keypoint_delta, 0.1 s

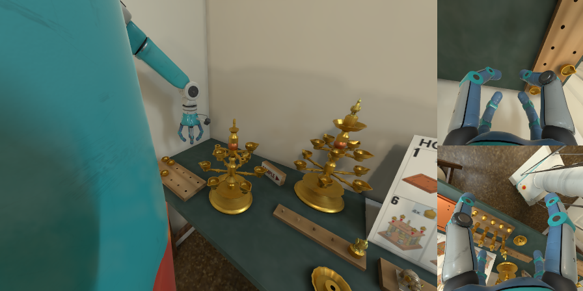R 248 167 -122, 0 100 0, -57 0 82, 126, tips 0 -73 123, 72 0 123, 0 72 123, -72 0 123. L -127 289 605, -7 100 5, 26 7 -96, 42, tips 0 28 123, 28 0 123, 0 -28 123, -28 0 123. Base. Head 60 28. Camera 418, 0 47 88, 100 0 0

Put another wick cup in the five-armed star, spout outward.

R500500500500500500500500500 L448526496494501497504499509t500500500i500500500m500500500r499500500 B500500500
